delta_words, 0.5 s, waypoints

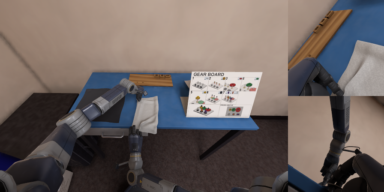R -68 629 326, -5 32 95, -2 -95 32, 0, tips 16 43 122, 24 54 125, 6 56 124, -10 43 56, -22 42 51. L -30 606 560, 0 100 0, -46 0 -89, 0, tips 17 -31 124, 18 -42 122, 6 -45 63, -10 -43 56, -22 -42 51. Base. Head 0 46. Camera 1477, 0 72 70, 100 0 0

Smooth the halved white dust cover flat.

R right 10 up 50 tipaway 0t501509497i498493497m500495498r500500500l500500500 L right 10 up 30 tipaway 0 open 1t500483494i503515493m500500500r500500500l501501501 B500500500
